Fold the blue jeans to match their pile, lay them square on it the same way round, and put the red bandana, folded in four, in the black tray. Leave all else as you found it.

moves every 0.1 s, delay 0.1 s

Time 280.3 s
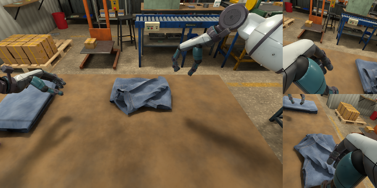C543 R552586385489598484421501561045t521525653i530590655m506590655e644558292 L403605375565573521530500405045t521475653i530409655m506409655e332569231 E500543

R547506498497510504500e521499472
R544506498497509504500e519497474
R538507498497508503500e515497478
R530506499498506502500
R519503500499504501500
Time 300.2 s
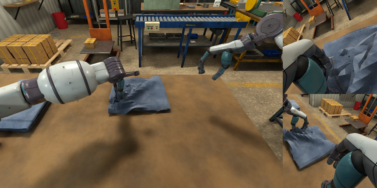C543 R579590384477595481435500576045t521525653i530590655m506590655e655558275 L468633399500600500530500405058t521481653i530403654m506402654e380573308 E500543

hold
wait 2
L500501499500500501500t500495500i500503500m500503500
Lt500494500i500504500m500505500
L500502499t500494500
L500502499t500496500i500504500m500505500
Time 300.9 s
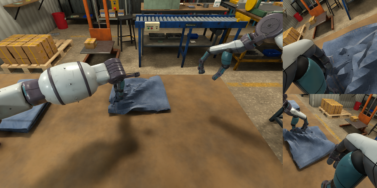C543 R579590384477595481435500576045t521525653i530590655m506590655e655558275 L469633399500600500530500405052t521478653i530405654m506405654e381574308 E500543

Lt500496500i500504500m500505500
Lm500505500
Lt500496500i500504500m500505500
Lt500496500m500505500
Lt500496500i500503500m500505500
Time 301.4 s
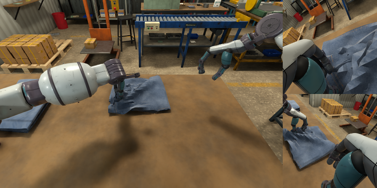C543 R579590384477595481435500576045t521525653i530590655m506590655e655558275 L469634399500600500530500405040t522472653i530411654m506412654e381574308 E500543

Lt500496500i500503500m500505500
Lt500496500i500503500m500505500
Lt499495500i500503501m500505500
Lt499495500i500503501m500505500
Lt500495500i500504500m500505500
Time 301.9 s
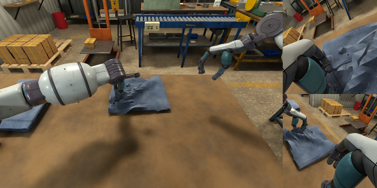C543 R579590384477595481435500576045t521525653i530590655m506590655e655558275 L469634399500600500530500405029t522467653i529416654m506420654e381574308 E500543

Lt500495500i500506500m500505500
Lt500495500i500506500m500505500
Lt500495500i500505500m500505500
Lt500495500i500506500m500505500
Lt500494500i500506500m500505500
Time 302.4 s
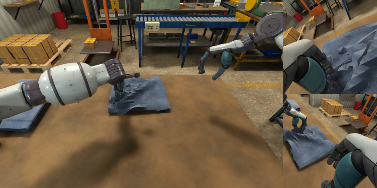C543 R579590384477595481435500576045t521525653i530590655m506590655e655558275 L469634399500600500530500405014t521460654i529423655m506428655e381574308 E500543

Lt500494500i500506500m500505500
Lt500494500i500507500m500505500
Lt500494500i500507500m500506500
Lt500493499i500507499m500506499
Lt500492499i500508499m500506499
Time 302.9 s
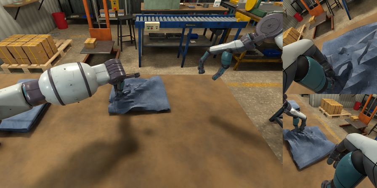C543 R579590384477595481435500576045t521525653i530590655m506590655e655558275 L469634399500600500530500405001t522454654i529431656m506434655e381574308 E500543

Lt501487496i500509497m500504498
Lt502473490i499518493m501509495
Lt504459482i499526488m502513493
Lt505457480i499528487m502514492
hold
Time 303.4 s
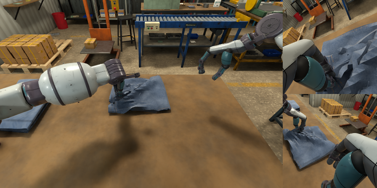C543 R579590384477595481435500576045t521525653i530590655m506590655e655558275 L469634399500600500530500405000t521453655i529433656m506436655e381574308 E500543

hold
hold
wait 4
L499498502500501500500
L497494504500502500500
L496491507500504500500
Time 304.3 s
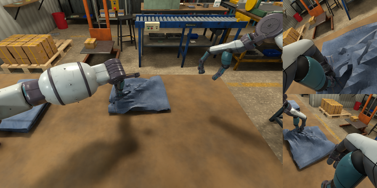C543 R579590384477595481435500576045t521525653i530590655m506590655e655558275 L468633399500600500529500404000t522453655i529433656m510436655e381574308 E500543

L495489509500505500500
L495490512500506499500
L494493513500506499500
L494497514500506499500
L494499514500506500500e497494500
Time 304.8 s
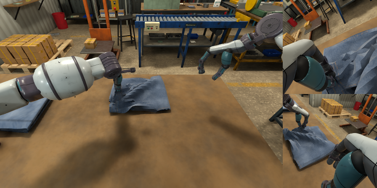C543 R579590384477595481435500576045t521525653i530590655m506590655e655558276 L466629404500600500520500402000t522453655i529433656m510436655e379571308 E500543

L494500515501506500500e498494501
L494500516501507500500
L494500516500507500500
L494501517500507500500
L494502516500506499500
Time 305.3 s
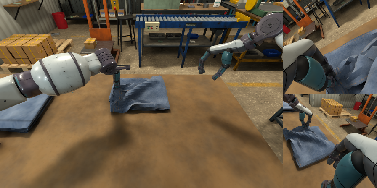C543 R579589384477595481435500576045t521525653i530590655m506590655e655558275 L463629412499600500509500400000t522453655i529433656m510436655e379569308 E500543

L494502515501505499500
L495502513501504500500
L496502510501503500500
L498501505500502500500
L499500502
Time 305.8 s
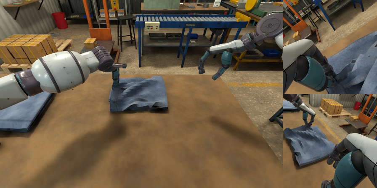C543 R579590384477595481435500576045t521525653i530590655m506590655e655558275 L461630419500600500501500400000t523453655i529433656m510436655e380569309 E500543

hold
hold
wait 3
L499503501
L499506503
L499508503
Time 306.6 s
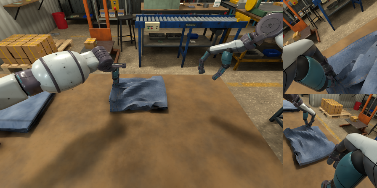C543 R579590384477595481435500576045t521525653i530590655m506590655e655558275 L461630419500600500501500400000t523453655i529433656m510436655e380569309 E500543

L499507503
hold
hold
hold
L499500501
hold
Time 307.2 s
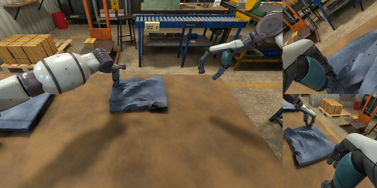C543 R579590384477595481435500576045t521525653i530590655m506590655e655558276 L460632420500600500501500400000t523453655i529433656m510436655e381571309 E500543

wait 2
L500500500
Lt503463483i499525489m497512493
Lt501483492i500508495m497500497
Lt499508498i500488499m498484500
Lt499517499i499481500m500483500
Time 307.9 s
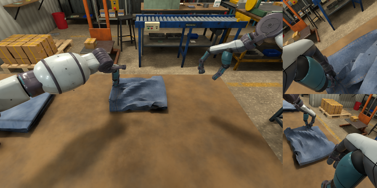C543 R579590384477595481435500576045t521525653i530590655m506590655e655558275 L460632420500600500501500400000t523453654i530432655m506435654e381571309 E500543

Lt499520500i500480499m499481500
Li500488500m499488500
Lt499505500i500497499m499494500
Li500501500
Lt500499500
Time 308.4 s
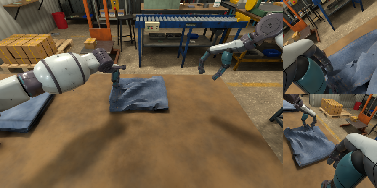C543 R579590384477595481435500576045t521525653i530590655m506590655e655558275 L460632420500600500501500400037t521471653i530413654m505414654e381571309 E500543

Lt500499500
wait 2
L500492500e498493500
L499483500e497489501
L497472501e495486500
L495470499500501499500e493487499
L490468498501501496500
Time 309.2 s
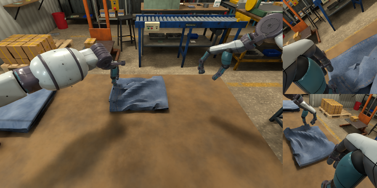C543 R579590384477595481435500576045t521525653i530590655m506590655e655558275 L460625420500600500501500400036t521470653i530414654m505414654e380567309 E500543

L484473494500500492500
L476477489500500488500
L470479483500500485500
L464483477499500485500e459497462
L462485473499500485500e459496458
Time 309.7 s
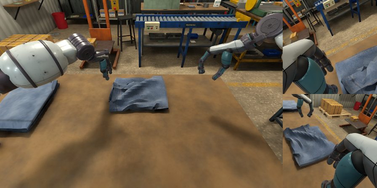C543 R579590384477595481435500576045t521525653i530590655m506590655e655558275 L450612415517599501500501400036t521470653i530414654m505414654e368564301 E500543

L463486472499500485500e461497456
L465488473500500485500e465497457
L468489474500500485500
L469491474499500485500
L471493474499500486500
